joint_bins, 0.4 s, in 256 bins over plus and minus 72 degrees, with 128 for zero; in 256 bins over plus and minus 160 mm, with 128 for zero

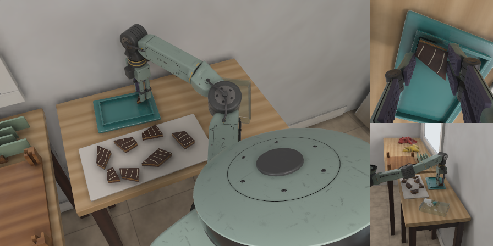R joints 48 111 -92 68 -70 96 109, 824 -126 57, 0 0 -100, -100 -3 0, 43. Torso joints 582. Base. Camera 62 224 888, 51 -37 -78, -58 -82 2

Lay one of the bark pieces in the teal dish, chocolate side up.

129 127 127 130 127 126 129 84 128 128 128 128
